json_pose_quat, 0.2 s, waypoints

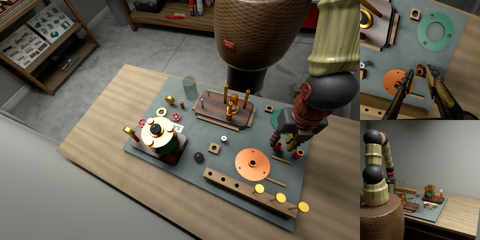R 436 418 83, 0 0 -100, -65 76 0, 36. Base. Camera 753 421 668, -22 -47 -85, -72 67 -19
{"arm": {"position": [0.436, 0.418, 0.083], "rotation": [0.001, 0.344, -0.939, 0.001], "gripper": 0.036}, "base": [0.000, 0.000, 0.000]}

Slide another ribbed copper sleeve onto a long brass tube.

{"arm": {"position": [0.436, 0.417, 0.068], "rotation": [0.001, 0.344, -0.939, 0.000]}}
